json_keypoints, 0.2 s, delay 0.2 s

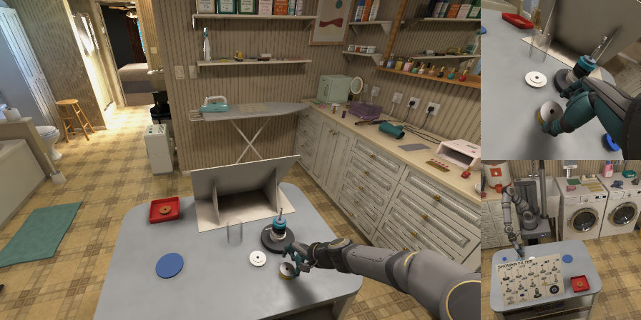R 397 -101 903, 0 34 -94, 100 -1 0, 40, tips 13 3 104, 12 75 105, 5 36 62. Base. Camera 27 139 1537, 84 -19 -51, -22 -98 0
{"arm": {"points": [396.5, -142.1, 1016.1, 367.1, -101.0, 903.2, 426.9, -101.6, 903.3], "thumb": [12.8, 3.5, 104.2], "index": [12.3, 75.5, 105.5], "middle": [5.2, 36.3, 62.2]}, "base": [0.0, 0.0, 0.000]}

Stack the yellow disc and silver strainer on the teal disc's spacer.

{"arm": {"points": [396.0, -141.0, 992.0, 366.9, -99.8, 879.2, 426.3, -100.6, 879.3], "thumb": [12.7, 3.3, 104.2], "index": [12.4, 75.4, 104.7], "middle": [5.2, 36.4, 62.3]}, "base": [0.1, -0.2, 0.000]}
